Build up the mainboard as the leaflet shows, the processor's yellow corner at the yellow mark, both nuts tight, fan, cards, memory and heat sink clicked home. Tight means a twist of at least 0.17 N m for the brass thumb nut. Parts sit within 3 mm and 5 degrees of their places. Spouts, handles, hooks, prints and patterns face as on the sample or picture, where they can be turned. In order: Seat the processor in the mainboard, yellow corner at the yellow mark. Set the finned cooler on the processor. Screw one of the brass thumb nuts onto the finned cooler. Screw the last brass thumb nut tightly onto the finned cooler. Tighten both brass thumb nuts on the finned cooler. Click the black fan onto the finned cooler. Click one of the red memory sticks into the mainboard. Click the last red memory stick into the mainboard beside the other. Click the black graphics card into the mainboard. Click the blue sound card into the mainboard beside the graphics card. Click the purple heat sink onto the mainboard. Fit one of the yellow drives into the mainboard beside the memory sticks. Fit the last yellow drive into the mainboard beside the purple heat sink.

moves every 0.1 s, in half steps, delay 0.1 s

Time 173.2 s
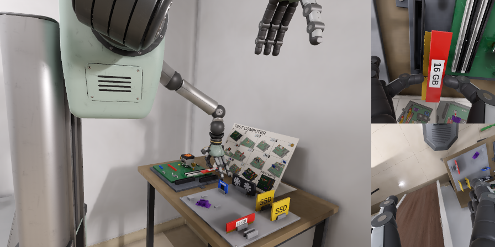C510 R552476368499600500479500598126t500425645i523574647m500574647r477574647e520402296 L543610527500600501445499584030t500525629i523408637m500478630r477407637e483495523

hold
L487496493
L472496484
L454498470
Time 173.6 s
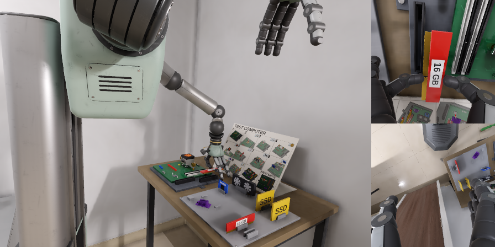C510 R552476368499600500479500598126t500425645i523574647m500574647r477574647e520402296 L540610525500600501445499584030t500525629i523408637m500478630r477407637e480495524

L438500459
L430500456
L429498454498502501500
L432498454
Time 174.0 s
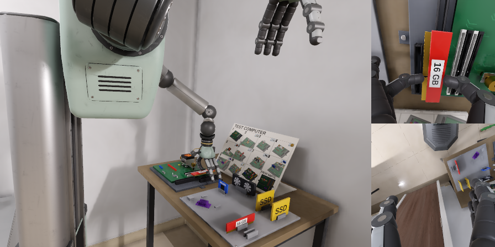C510 R551475368499600500479500598126t500425645i523574647m500574647r477574647e520402296 L527610517500600501446499584030t500525629i523408637m500478630r477407637e470492527

L430500453
L437502458
L441502463
L451504470
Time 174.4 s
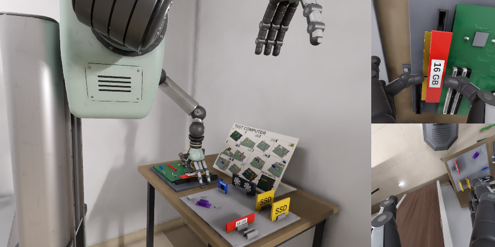C510 R552476368499600500479500598126t500425645i523574647m500574647r477574647e520402296 L513611508499600501446499584030t500525629i523408637m500478630r477407637e461490528

L463506475
L478510484
L489510493
L498506497
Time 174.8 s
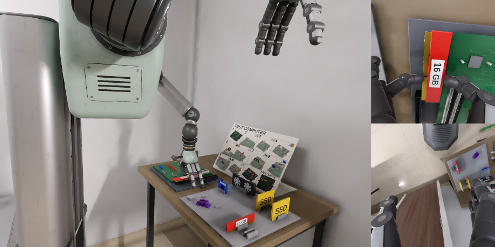C510 R552476368499600500479500598126t500425645i523574647m500574647r477574647e520402296 L508613504499600501446499584030t500525628i523408637m500478630r477407637e459490528

L498502497m500502500
Lt500500501m500501500
Lm500499500
Lt500501501
Lt500502501
Lm500498500
Lt500505500m500496500
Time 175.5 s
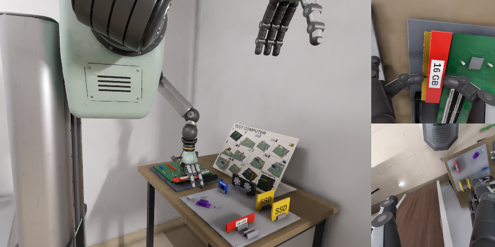C510 R552476368499600500479500598126t500425645i523574647m500574647r477574647e520402296 L507613504499600501446499584031t500526628i523408637m500477630r477407637e459491528

Lt500509500i500497498m500491500r500497498
Lt500507500i500493495r500494495
Lt500504500i500492494r500492494
Li500494495m500498500
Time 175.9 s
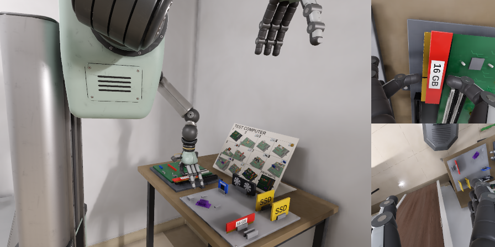C510 R552476368499600500479500598126t500425645i523574647m500574647r477574647e520402296 L507613504499600501446499584046t500533629i523403634m500469630r477404634e459491528

Li500496497r500496497
Li500497498r500498498
hold
hold
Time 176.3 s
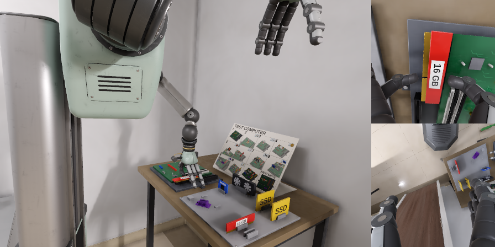C510 R552476368499600500479500598126t500425645i523574647m500574647r477574647e520402296 L507613504499600501446499584047t500533628i523397629m500468630r477398630e459491528

L499492498
L499484498i500499499
L499472498
L500466497
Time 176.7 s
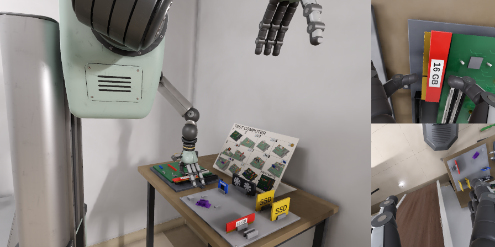C510 R552476368499600500479500598126t500425645i523574647m500574647r477574647e520402296 L507611504499600501446499584047t500533628i523399630m500468630r477398629e458489529

L500470497
L499480498
L499490498
hold
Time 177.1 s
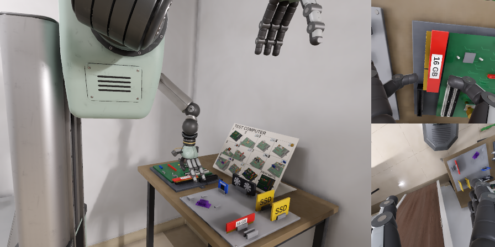C510 R552476368499600500479500598126t500425645i523574647m500574647r477574647e520402296 L507606504499600501446499584047t500533628i523399630m500468630r477398629e456487529

hold
L498498497
Lt500500501m500500501
Lt500504506m500495506
Lt500517515m500482514
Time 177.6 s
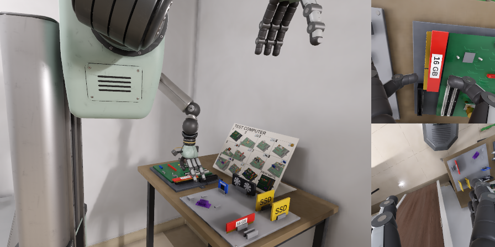C510 R552476368499600500479500598126t500425645i523574647m500574647r477574647e520402296 L508606504499600501446499584049t500534630i523399630m500467632r477398629e456487529

Lt500529517m500468516
Lt500536511m500465510
L499498498m500476503
Lt500516499
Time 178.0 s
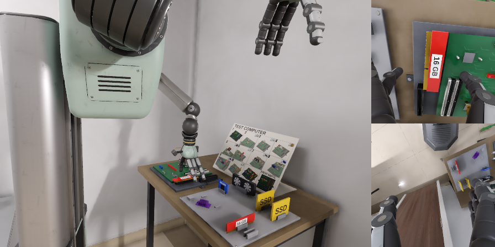C510 R552476368499600500479500598126t500425645i523574647m500574647r477574647e520402296 L508606504499600501446499584123t500569647i523399630m500429647r477398629e456487529

hold
hold
L499492498500502500500
L497488500500508500500
L496488501502518499500
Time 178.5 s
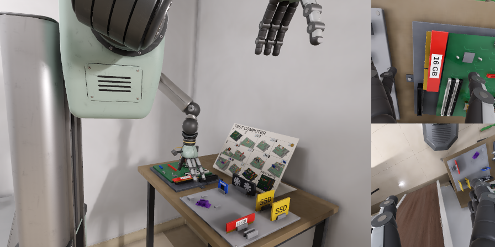C510 R552476368499600500479500598126t500425645i523574647m500574647r477574647e520402296 L508605504499600501447499585126t500575645i523399630m500426647r477398629e456487529

L496490501502526499500
L496492501500530500500
L494494502500534500500
L492494503500536500500
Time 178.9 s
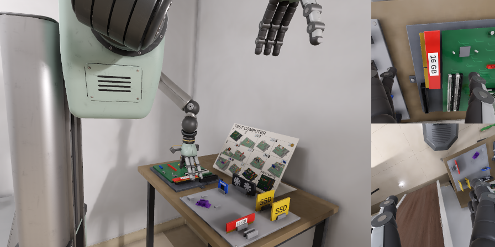C510 R552476368499600500479500598126t500425645i523574647m500574647r477574647e520402296 L507604505500600501466499594126t500576645i523399630m500426647r477398629e454485529

L494496502500534500500
L494496502500534500500
L494496502500536500500
L494496502500536500500
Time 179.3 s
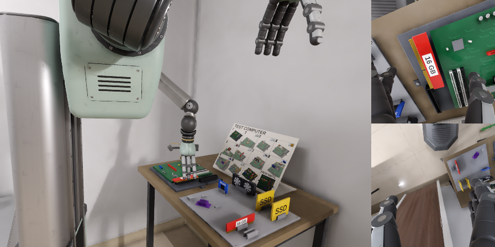C510 R552476368499600500479500598126t500425645i523574647m500574647r477574647e520402296 L506603506500600501492499600126t500576645i523399630m500426647r477398629e453484529

L495496504502534499500
L495498504500534497500
L492498503499534496500
L492498503497530487500
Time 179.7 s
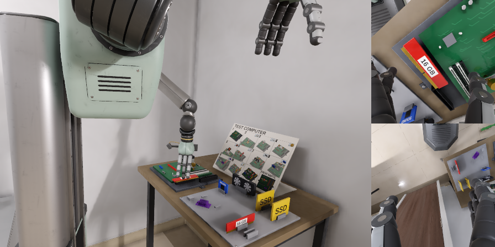C510 R552476368499600500479500598126t500425645i523574647m500574647r477574647e520402296 L505603507501600501519499598126t500576645i523399630m500426647r477398629e451483530

L492498503494526479500
L491498502493524478500
L493498501490524477500
L494498505489526476500
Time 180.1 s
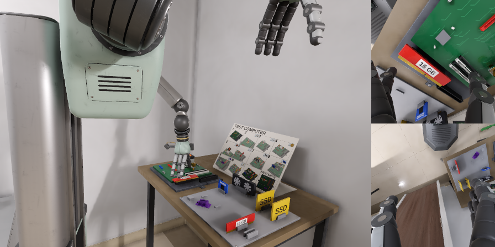C510 R551476368499600500479500598126t500425645i523574647m500574647r477574647e520402296 L504603508515599495538499593126t500576645i523399630m500426647r477398629e442478529

L494498505489526476500
L495500504488526479500
L495500504487526480500
L492500503484526479500
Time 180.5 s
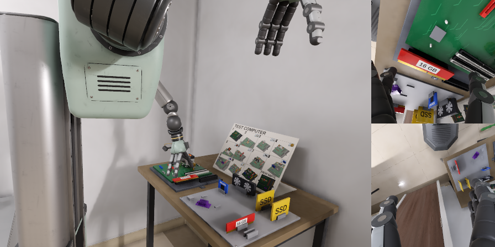C510 R552476368499600500479500598126t500425645i523574647m500574647r477574647e520402296 L503603509528594482555499583126t500576645i523399630m500426647r477398629e438474529

L492500503484524479500
L494502505484524482500
L495504504484524482500
L495506504482526483500
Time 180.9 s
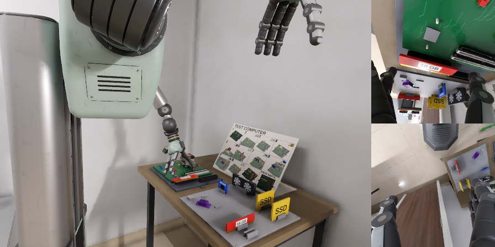C510 R552476368499600500479500598126t500425645i523574647m500574647r477574647e520402296 L502603510536586465570500571126t500576645i523399630m500426647r477398629e438475529

L495506504481526485500
L496506505482522486500
L495510504483520488500
L497514500488514491500
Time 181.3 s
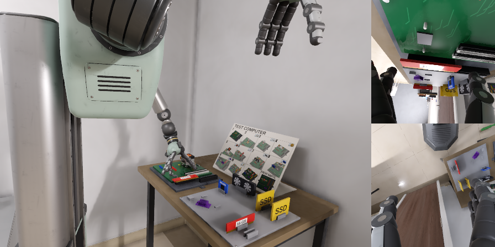C510 R552476368499600500479500598126t500425645i523574647m500574647r477574647e520402296 L502605511537576447582500558126t500576645i523399630m500426647r477398629e443481529

L498514497494508495500
L498508497
hold
hold
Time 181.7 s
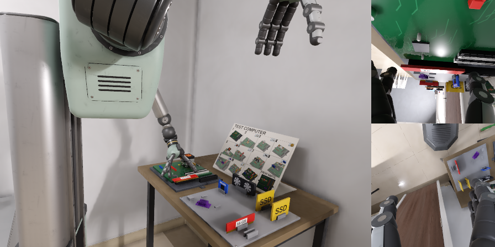C510 R552476368499600500479500598126t500425645i523574647m500574647r477574647e520402296 L502608511537572441585500553126t500576645i523399630m500426647r477398629e445484529

L501502494
L504510492
L506514488500500503500
L505514486
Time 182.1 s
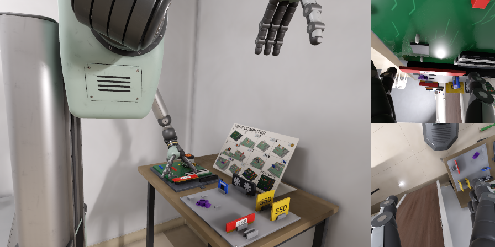C510 R552476368499600500479500598126t500425645i523574647m500574647r477574647e520402296 L502610509536572441585501553126t500576645i523399630m500426647r477398629e446486529

L506512488
L504510489t500498500m500502500
Lt500495500m500505500
L499500496502502499500t500498500m500501500
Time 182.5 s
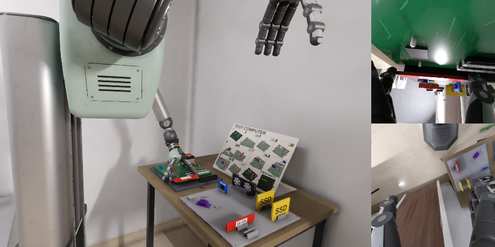C510 R552476368499600500479500598126t500425645i523574647m500574647r477574647e520402296 L504612508536572441585501553126t500575645i523399630m500427646r477398629e448488529

Lt500497501i500500499m500506502r500502502
L499498498500500500500t500497502i500503502m500508504r500505504
Lt500495502i500504504m500510503r500506505
Li500503503r500506505
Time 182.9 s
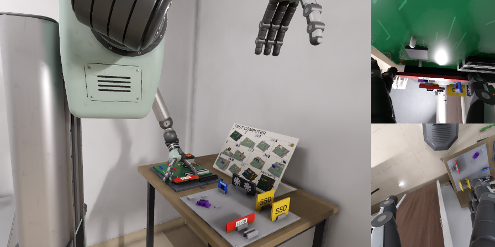C510 R552476368499600500479500598126t500425645i523574647m500574647r477574647e520402296 L504612508536572441585501552126t500574645i523404635m500428647r477402632e448488529

Lt500494502m500508502r500506505
Li500502501r500507505
Lr500506504
hold
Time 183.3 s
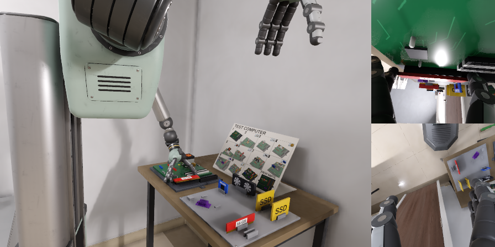C510 R552476368499600500479500598126t500425645i523574647m500574647r477574647e520402296 L504612508536572441585501552119t500571646i523409638m500434648r477409638e448488529

Li500498498m500503501r500504503
Lt500503498i500487490m500496498r500488490
Lt500500498m500498498r500487490
Lt500502499m500497499
Lt500496501i500496497m500506501r500498499
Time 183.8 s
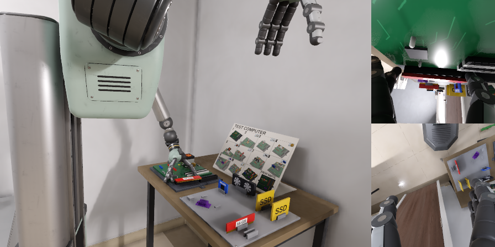C510 R552476368499600500479500598126t500425645i523574647m500574647r477574647e520402296 L504612508536572441585501552119t500570646i523402633m500433647r477400632e448488529

L499496498t500496501i500500499r500505504
L499484498t500498501m500503501r500504503
L502472496t500504499i500498498m500494499r500500499
L509466493504506502500t500508498i500496497m500489498r500495496
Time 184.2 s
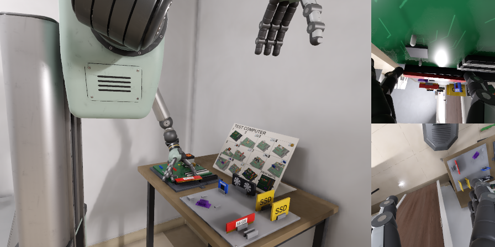C510 R552476368499600500479500598126t500425645i523574647m500574647r477574647e520402296 L504610508536572441585501553113t500568647i523401632m500437649r477403633e446486529

L514466492509512505500i500497498m500490498r500495496
L513476490520512510500t500505499
L508488491529508515500
L507494492532506515500
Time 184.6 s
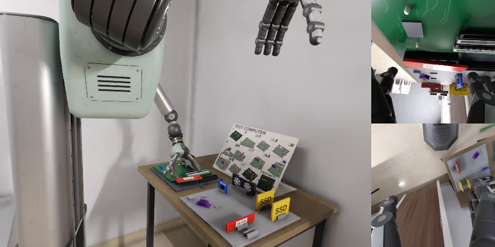C510 R552476368499600500479500598126t500425645i523574647m500574647r477574647e520402296 L506605506527580447588500547126t500575645i523397629m500427647r477398629e445481529

L505496494532504515500
L505496494529504515500
L504496492528504514500
L504498495520504510500
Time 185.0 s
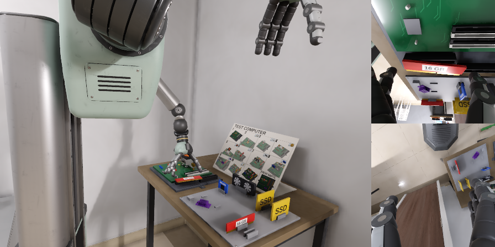C510 R552476368499600500479500598126t500425645i523574647m500574647r477574647e520402296 L507605506516593467590500543126t500576645i523397629m500426646r477398629e446481529

L502502496512502506500
L500502497
hold
hold
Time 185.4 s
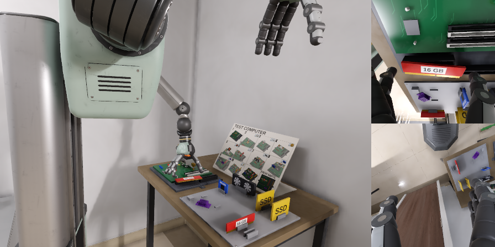C510 R552476368499600500479500598126t500425645i523574647m500574647r477574647e520402296 L508605506512596474591500542126t500576645i523397629m500426646r477398629e447481530

hold
L499504498
L499512498
L499518498
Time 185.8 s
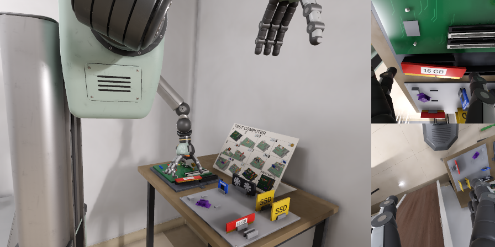C510 R552476368499600500479500598126t500425645i523574647m500574647r477574647e520402296 L508607506512596474591500542126t500576645i523397629m500426647r477398629e448482529

L499520498
L500518497
L499514498t500498500m500502500
L499506498502500499500t500495500m500505500
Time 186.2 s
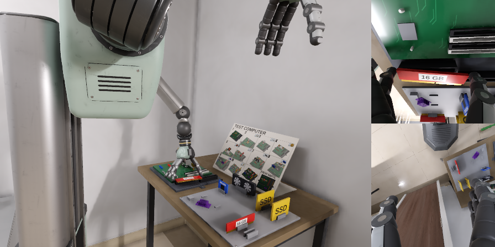C510 R552476368499600500479500598126t500425645i523574647m500574647r477574647e520402296 L508611506512596474591500542126t500576645i523397629m500426646r477398629e450485529

L498500497500502497500t500497501m500505502r500501501
Li500502502r500504503
L499498498500500500500i500503503m500505503r500506505
Li500504503r500506505
